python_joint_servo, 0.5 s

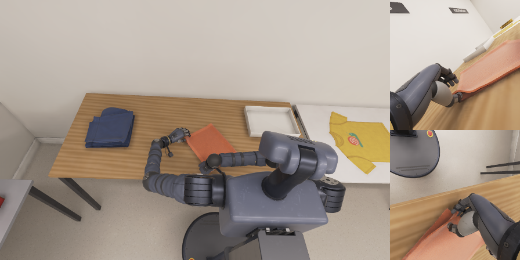R joints 50 -4 -94 90 36 -85 -35, 370 117 40, 59 -37 -72, -38 66 -65, 26, tips 15 26 124, 21 66 126, 4 68 126, -12 68 121, -27 69 109. L joints 23 39 -30 56 140 -54 -109, 583 270 40, 40 -54 -74, -43 60 -67, 26, tips 15 -26 124, 21 -67 125, 4 -67 125, -12 -68 121, -27 -70 109. Torso joints 775. Base. Camera -177 284 1152, 60 -5 -80, 1 -100 7
right.servo_j([0.878, -0.073, -1.638, 1.573, 0.622, -1.488, -0.618])
right.gripper.move(0.026)
right.move_thumb(0.015, 0.026, 0.124)
right.move_index(0.021, 0.066, 0.126)
right.move_middle(0.004, 0.068, 0.126)
right.move_ring(-0.012, 0.068, 0.121)
right.move_little(-0.027, 0.069, 0.109)
left.servo_j([0.402, 0.679, -0.531, 0.977, 2.444, -0.943, -1.897])
left.gripper.move(0.026)
left.move_thumb(0.015, -0.026, 0.124)
left.move_index(0.021, -0.067, 0.125)
left.move_middle(0.004, -0.067, 0.125)
left.move_ring(-0.012, -0.068, 0.121)
left.move_little(-0.027, -0.070, 0.109)
torso.move(0.775)
base.move(0.000, 0.000, 0.000)

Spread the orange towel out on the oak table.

right.servo_j([0.868, -0.128, -1.629, 1.562, 0.626, -1.508, -0.595])
right.move_thumb(0.015, 0.027, 0.124)
right.move_index(0.021, 0.067, 0.125)
right.move_middle(0.004, 0.068, 0.125)
right.move_little(-0.028, 0.069, 0.109)
left.servo_j([0.358, 0.744, -0.512, 1.044, 2.444, -0.940, -1.865])
left.move_thumb(0.015, -0.026, 0.125)
left.move_index(0.021, -0.068, 0.125)
left.move_ring(-0.013, -0.067, 0.122)
